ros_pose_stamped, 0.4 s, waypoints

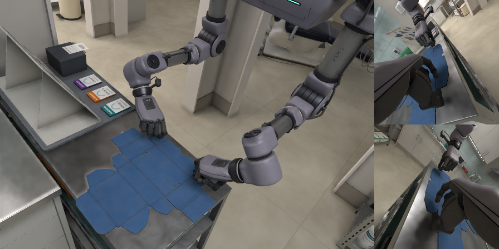R 364 -128 12, 17 14 -98, 16 97 17, 14, tips 15 26 109, 23 67 109, 5 43 74, -11 40 66, -27 38 59. L 369 111 12, 16 -15 -98, -13 98 -17, 14, tips 15 -26 108, 23 -66 109, 5 -43 74, -11 -40 66, -27 -38 59. Base. Camera 825 343 697, -59 -43 -68, -69 71 15
right_pose: {position: {x: 0.3640, y: -0.1276, z: 0.0116}, orientation: {x: 0.089, y: 0.990, z: 0.079, w: 0.077}}
right_gripper: {position: 0.0137}
right_thumb: {thumb_x: 0.0154, thumb_y: 0.0263, thumb_z: 0.1085}
right_index: {index_x: 0.0227, index_y: 0.0668, index_z: 0.1092}
right_middle: {middle_x: 0.0050, middle_y: 0.0433, middle_z: 0.0742}
right_ring: {ring_x: -0.0113, ring_y: 0.0397, ring_z: 0.0662}
right_little: {little_x: -0.0270, little_y: 0.0376, little_z: 0.0595}
left_pose: {position: {x: 0.3687, y: 0.1113, z: 0.0115}, orientation: {x: -0.071, y: 0.991, z: -0.083, w: 0.072}}
left_gripper: {position: 0.0135}
left_thumb: {thumb_x: 0.0154, thumb_y: -0.0263, thumb_z: 0.1083}
left_index: {index_x: 0.0226, index_y: -0.0662, index_z: 0.1095}
left_middle: {middle_x: 0.0050, middle_y: -0.0434, middle_z: 0.0745}
left_ring: {ring_x: -0.0113, ring_y: -0.0402, ring_z: 0.0664}
left_little: {little_x: -0.0270, little_y: -0.0376, little_z: 0.0592}
base: {forward: 0.0000, left: 0.0000, turn_left: 0.000}

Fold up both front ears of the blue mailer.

right_pose: {position: {x: 0.3675, y: -0.1185, z: 0.0000}, orientation: {x: 0.091, y: 0.991, z: 0.059, w: 0.076}}
right_gripper: {position: 0.0138}
right_thumb: {thumb_x: 0.0151, thumb_y: 0.0257, thumb_z: 0.1081}
right_index: {index_x: 0.0226, index_y: 0.0669, index_z: 0.1092}
right_middle: {middle_x: 0.0050, middle_y: 0.0433, middle_z: 0.0741}
right_ring: {ring_x: -0.0112, ring_y: 0.0397, ring_z: 0.0661}
right_little: {little_x: -0.0267, little_y: 0.0375, little_z: 0.0600}
left_pose: {position: {x: 0.3708, y: 0.0990, z: -0.0008}, orientation: {x: -0.072, y: 0.993, z: -0.066, w: 0.069}}
left_gripper: {position: 0.0140}
left_thumb: {thumb_x: 0.0151, thumb_y: -0.0255, thumb_z: 0.1082}
left_index: {index_x: 0.0227, index_y: -0.0663, index_z: 0.1095}
left_middle: {middle_x: 0.0050, middle_y: -0.0434, middle_z: 0.0751}
left_ring: {ring_x: -0.0113, ring_y: -0.0402, ring_z: 0.0665}
left_little: {little_x: -0.0270, little_y: -0.0376, little_z: 0.0591}
base: {forward: 0.0001, left: -0.0001, turn_left: 0.000}
